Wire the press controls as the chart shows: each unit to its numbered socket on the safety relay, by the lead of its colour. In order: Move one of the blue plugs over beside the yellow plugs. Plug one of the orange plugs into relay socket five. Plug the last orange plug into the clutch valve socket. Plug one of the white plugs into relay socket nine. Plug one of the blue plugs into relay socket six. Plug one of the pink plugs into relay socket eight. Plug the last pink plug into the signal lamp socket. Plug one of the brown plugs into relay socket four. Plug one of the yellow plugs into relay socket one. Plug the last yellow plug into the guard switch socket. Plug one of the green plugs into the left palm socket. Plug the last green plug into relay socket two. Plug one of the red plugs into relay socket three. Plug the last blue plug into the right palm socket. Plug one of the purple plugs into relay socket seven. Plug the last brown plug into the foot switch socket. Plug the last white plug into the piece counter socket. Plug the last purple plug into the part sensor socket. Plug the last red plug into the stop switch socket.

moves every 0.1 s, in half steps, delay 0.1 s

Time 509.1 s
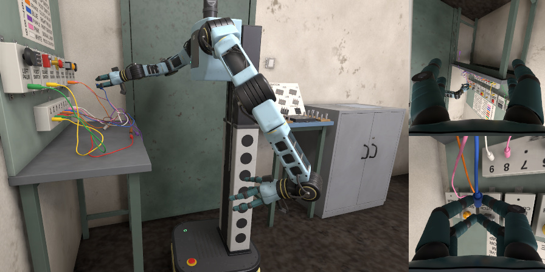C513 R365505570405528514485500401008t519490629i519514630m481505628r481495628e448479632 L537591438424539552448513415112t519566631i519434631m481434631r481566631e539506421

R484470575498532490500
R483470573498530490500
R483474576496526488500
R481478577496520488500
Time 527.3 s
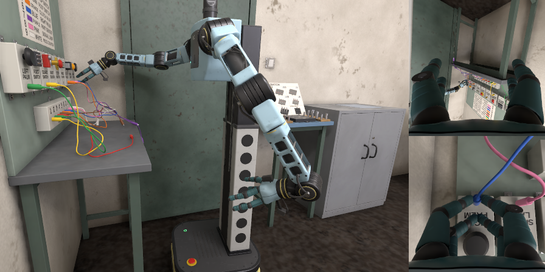C513 R320501610424558469539501408008t519488630i519513631m481506628r481496628e438471624 L537591438424539552448513415112t519566631i519434631m481434631r481566631e539506421

hold
hold
hold
hold
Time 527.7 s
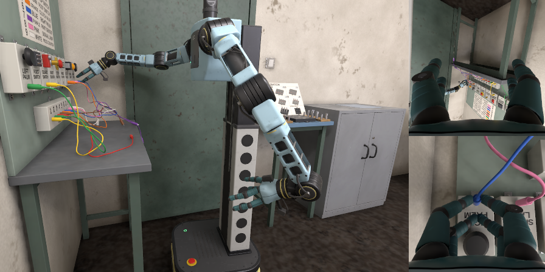C513 R320501610424558469539501408008t519488630i519513631m481506628r481496628e438471624 L537591438424539552448513415112t519566631i519434631m481434631r481566631e539506421

hold
hold
hold
R497498500498500501500
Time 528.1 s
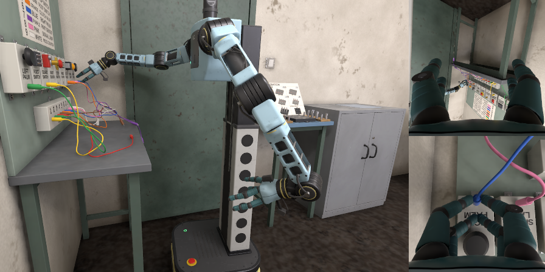C513 R320501610424558469539501408008t519488630i519513631m481506628r481496628e438471624 L537591438424539552448512415112t519566631i519434631m481434631r481566631e539506421

R492498499
R488498496
R489498495500500503500
R492498496499500508500
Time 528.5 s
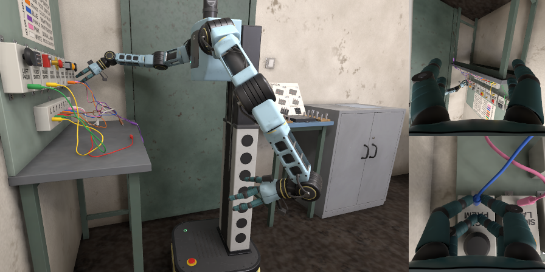C513 R318501610424557468539500408008t519488630i519513631m481506628r481496628e437471622 L537591438424539552448513415112t519566631i519434631m481434631r481566631e539506421

R499496498496500512500
R500498500495500513500
R500498500496500512500
R497498500
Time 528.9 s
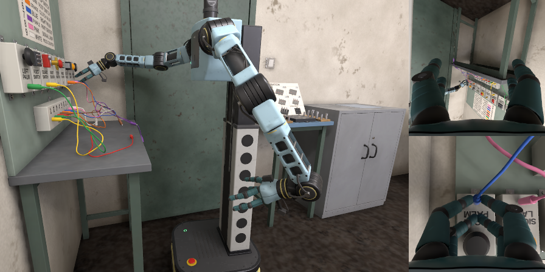C513 R318501610421552467539501408008t519488630i519513631m481506628r481496628e437473623 L537591438424539552448512415112t519566631i519434631m481434631r481566631e539506421

R496496498
R490496497
R485498493
R480498492
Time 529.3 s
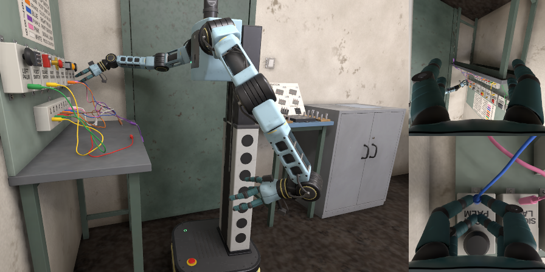C513 R318501610420550467539501408008t519488630i519513631m481506628r481496628e438474623 L538591438424539552448512415112t519566631i519434631m481434631r481566631e539506421

R479498491500500503500
R479498491496500508500
R481500491495500513500i500465476r500523484
R485500493494500519500t500521489i500467479m500476485
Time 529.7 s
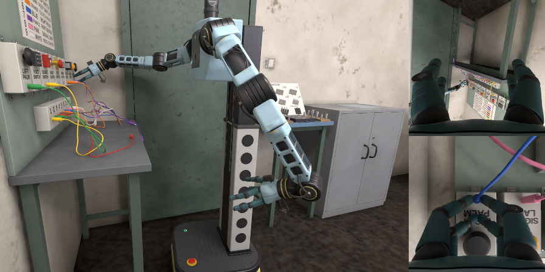C513 R316501609420549466539501408008t519488630i519512631m481506628r481496627e436474620 L538591438424539552448512415112t519566631i519434631m481434631r481566631e539506421

R485500493494500519500
R485502493492500520500t499522489i500465478m500475484r500524484
R485502493494500519500t499522488i500463476m500473482r500526482
R485502493496502515500t499523487i500462474m500472480r500527480
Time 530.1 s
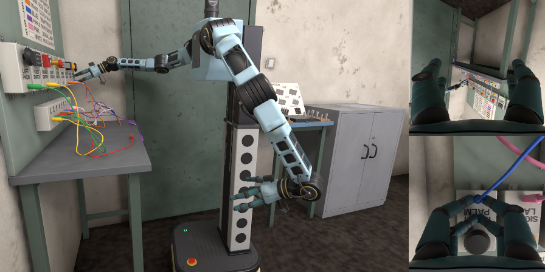C513 R316500609415540465539501408008t519490629i519513631m481506628r481496627e438477622 L538591438424539552448512415112t519566631i519434631m481434631r481566631e539506421

Ri500461474
hold
hold
hold
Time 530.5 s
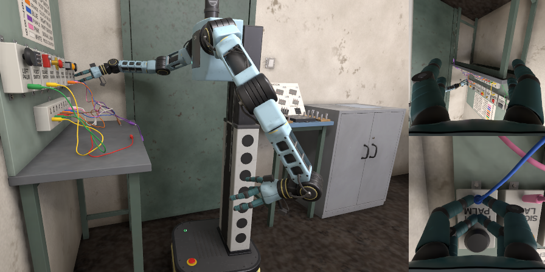C513 R316500609413535465538502408008t519490629i519514631m481506628r481496628e439479623 L538591438424539552448512415112t519566631i519434631m481434631r481566631e538506421

R497498495
R506498498
R507498500
hold
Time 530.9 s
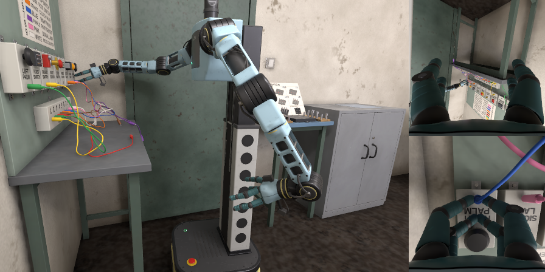C513 R317501609413535465538502408008t519490629i519514631m481506628r481496628e440479624 L538591438424539552448512415112t519566631i519434631m481434631r481566631e539506421

hold
hold
R503496498t500518492i500468482m500478486r500522486
Rt500506498i500488496m500492496r500508496
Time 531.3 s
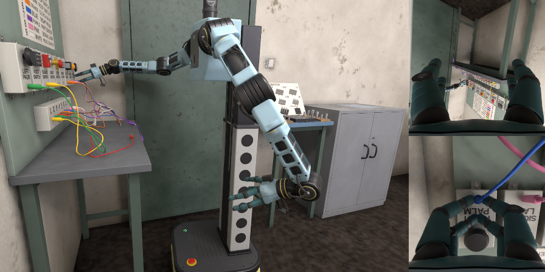C513 R317501609413534465538502408008t519490629i519514631m481506628r481496628e441479625 L537591438424539552448513415112t519566631i519434631m481434631r481566631e539506421

R502496499t500499500i500501500m500501500r500499500
Rt500497500i500503500m500503500r500497500
Rt500495500i500505499m500505500r500495500
Rt500491501i500506499m500509502r500489502
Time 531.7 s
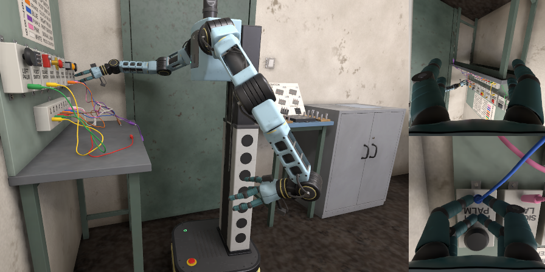C513 R317500609413534465538502408012t519488629i519516632m481508628r481494628e441479625 L537591438424539552448512415112t519566631i519434631m481434631r481566631e539506421

Rm500510502r500488502
Rt499495501i500503500m500509502r500490502
Rr500493501
Rm500504501r500496501
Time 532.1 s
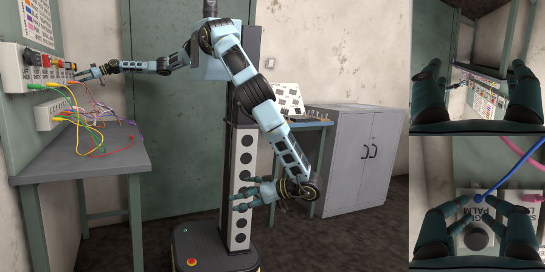C513 R317500609413534465538502408026t519480630i519522631m481517630r481483630e441479625 L537591438424539552448513415112t519566631i519434631m481434631r481566631e539506421

Ri500499500
hold
R506496501500500497500
R518490505504502485500
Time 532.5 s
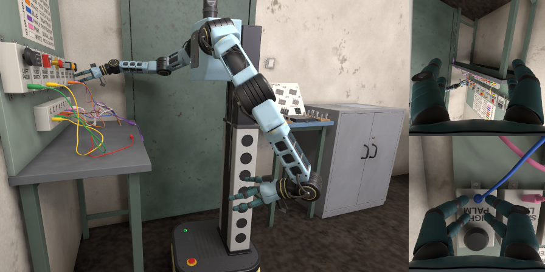C513 R317500609413534465538502408026t518479631i519521631m481521631r481480631e441479625 L537591438424539552448513415112t519566631i519434631m481434631r481566631e539506421

R531482510508504473500
R546472517511506463500e514440534
R557464521512508458500
R572448530515506455500
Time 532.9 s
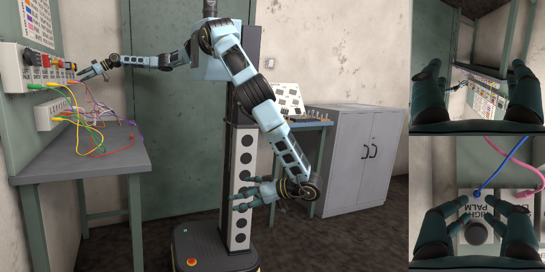C513 R322497611419549469536500407026t518479631i519521631m481521631r481480631e443473629 L537591438424539552448513415112t519566631i519434631m481434631r481566631e539506421

R581436531514504458500
R563448524511502470500
hold
hold
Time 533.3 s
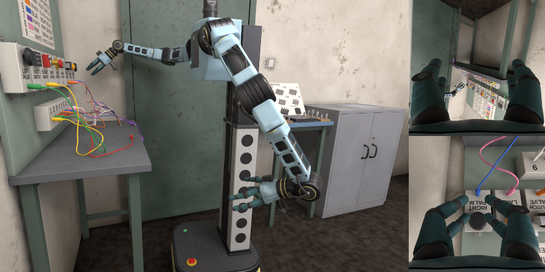C513 R334489616431568476533500406026t518479631i519521631m481521631r481480631e448464635 L537591438424539552448512415112t519566631i519434631m481434631r481566631e539506421

hold
R502498499
hold
R503496500500498500500e497512495
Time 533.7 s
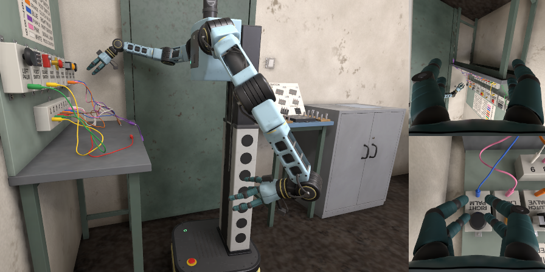C513 R335488616432569476533500406026t518479631i519521631m481521631r481480631e448464635 L537591438424539552448513415112t519566631i519434631m481434631r481566631e539506421

R502496499e493528490
Re491538487
Re488544484
Re488548479
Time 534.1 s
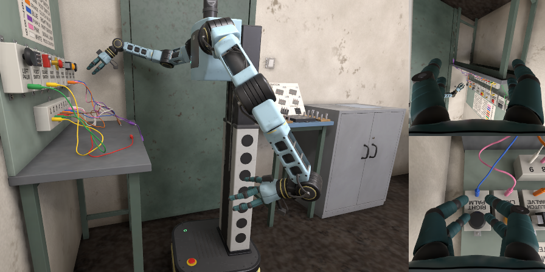C513 R335488616432569475534500406026t518479631i519521631m481521631r481480631e446468634 L537591438424539552448512415112t519566631i519434631m481434631r481566631e539506421

Re486550473
Re483550468
Re481550462
Re478550455
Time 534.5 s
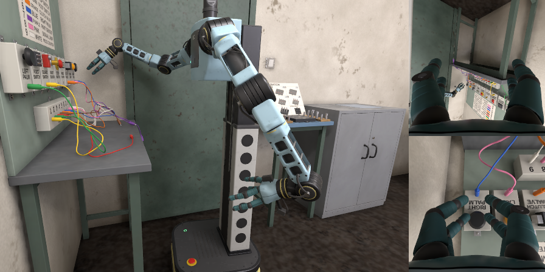C513 R335488616432569475535500406026t518479631i519521631m481521631r481480631e444476629 L537591438424539552448513415112t519566631i519434631m481434631r481566631e539506421

R500498500e475546447
Re477538450
R502498499
hold
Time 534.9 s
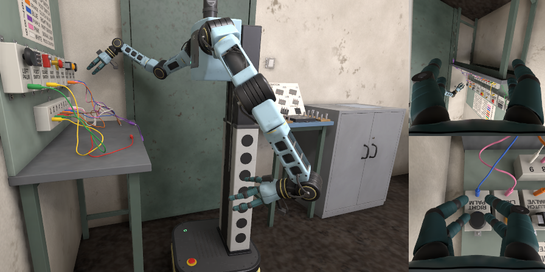C513 R335489616432569474534499406026t518479631i519521631m481521631r481480631e440484621 L537591438424539552448513415112t519566631i519434631m481434631r481566631e539506421

hold
hold
hold
R546518502483518493500t500498500i500502500m500502500r500497500
R593538503465534485500e568570528
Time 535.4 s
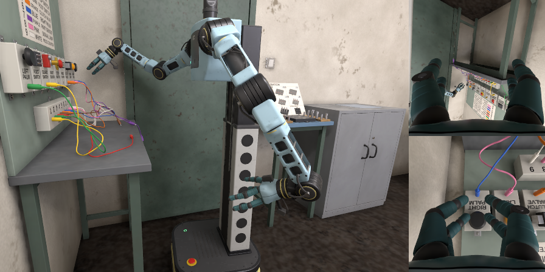C513 R335488616432569475534500406026t518479631i519521631m481521631r481480631e439485619 L537591438424539552448512415112t519566631i519434631m481434631r481566631e539506421

R626552504453544479500m500502500e593590527
R634556506449546477500e596588515
R633558504450546474500e596584501
R631558505450546474500e594580485
